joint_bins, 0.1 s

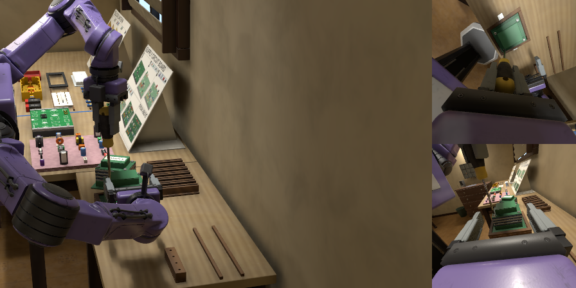R joints 81 76 68 122 22 -52 68, 380 -99 922, 2 100 0, 100 -2 0, 94. L joints 128 19 83 110 -23 -102 -12, 340 -19 1039, 0 0 -100, 76 -65 0, 31. Torso joints 677. Base. Camera 120 -1618 1591, 28 90 -35, 96 -29 2

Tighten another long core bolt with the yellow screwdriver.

128 128 128 128 128 128 128 255 140 126 118 128 133 138 161 0 128 128 128 128
